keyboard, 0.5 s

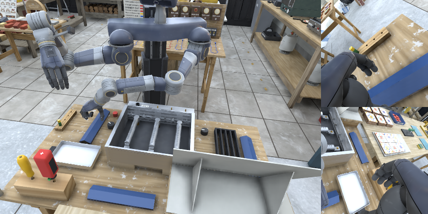R -382 429 715, 0 100 0, 51 0 -86, 63, tips 15 8 125, 21 86 126, 4 85 125, -13 86 122, -27 88 109. L -321 696 803, 0 100 0, 98 0 -17, 66, tips 15 -6 124, 24 -87 125, 6 -88 125, -10 -40 66, -21 -39 59. Base. Camera 761, 2 61 79, 100 -4 0

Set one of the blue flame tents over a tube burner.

L> a1 f41
